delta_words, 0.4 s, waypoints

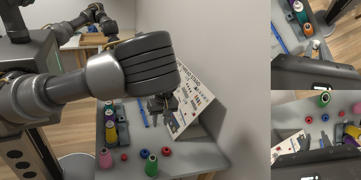R 106 492 467, 0 100 0, -98 0 -21, 36. L -163 488 827, -19 91 -37, -89 -1 46, 21. Base. Camera 675, 0 57 82, 100 -1 0

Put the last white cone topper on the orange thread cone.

R right 0 L right 8 up 3 near 75 cw 6 close 20 B500500500
